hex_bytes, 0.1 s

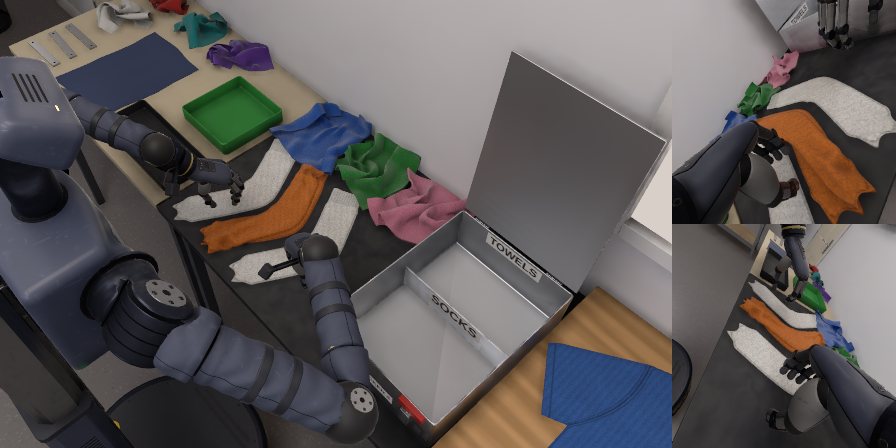R -95 1158 765, 0 100 0, -37 0 93, 53, tips 15 13 124, 21 81 125, 4 81 125, -12 81 122, -27 82 109. L -287 1172 977, 4 100 2, -98 4 -22, 35, tips 15 -22 124, 21 -72 125, 4 -72 126, -12 -72 122, -28 -75 109. Base. Camera 2062, -1 79 61, 100 1 0

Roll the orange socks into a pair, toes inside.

80080080080080080073F80080080080080080080080080080080080080080080088988485C8277FB792A32800800800800800800800800800800800800800800800800800800
